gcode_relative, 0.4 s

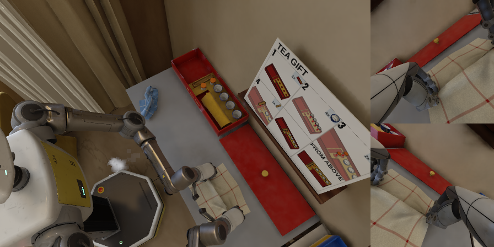R 579 -381 51, 0 0 -100, 100 1 0, 0, tips 17 43 135, 23 53 135, 6 54 135, -12 52 132. L 583 -186 16, 1 -1 -100, -100 0 -1, 11, tips 16 -34 134, 25 -60 136, 6 -63 135, -11 -58 132. Base. Camera 448 -347 1169, 14 37 -92, 88 -48 -6

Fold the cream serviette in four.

T1 M100 (thumb) -0.5 0.0 -1.0
T2 G91 G1 X-0.4 Y0.5 Z0.7 A0.0 B0.0 C0.0 S0.0
T2 M100 (thumb) 0.9 -5.5 0.2
T2 M100 (index) 0.2 5.4 -0.7
T2 M100 (middle) 0.0 6.1 0.1
T2 M100 (ring) 0.0 3.7 0.1
